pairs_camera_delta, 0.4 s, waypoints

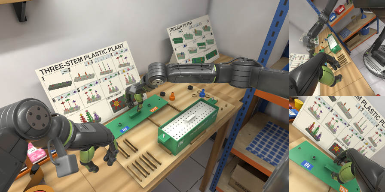R -41 47 845, 0 81 58, -73 -39 56, 28, tips 15 25 125, 24 68 126, 6 68 125, -10 40 66, -21 39 60. L -102 162 474, 1 80 59, -73 41 -54, 20, tips 15 -30 124, 24 -64 126, 6 -65 126, -10 -40 66, -21 -39 60. Base. Camera 614, 0 -80 -60

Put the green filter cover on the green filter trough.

R: position x=-2 y=+27 z=+20 rotation rx=+2.7 ry=+4.0 rz=+0.5 grip=+1 thumb thumb_x=+0 thumb_y=+0 thumb_z=+0 index index_x=+0 index_y=+0 index_z=+0 middle middle_x=+0 middle_y=+0 middle_z=+0 ring ring_x=+0 ring_y=+0 ring_z=+0 little little_x=+0 little_y=+0 little_z=+0 | L: position x=+0 y=+0 z=+0 grip=-1 thumb thumb_x=+0 thumb_y=+0 thumb_z=+0 index index_x=+0 index_y=+1 index_z=+0 middle middle_x=+0 middle_y=+0 middle_z=+0 ring ring_x=+0 ring_y=+0 ring_z=+0 little little_x=+0 little_y=+0 little_z=+0 | base forward=+0 left=+0 turn_left=+0.0
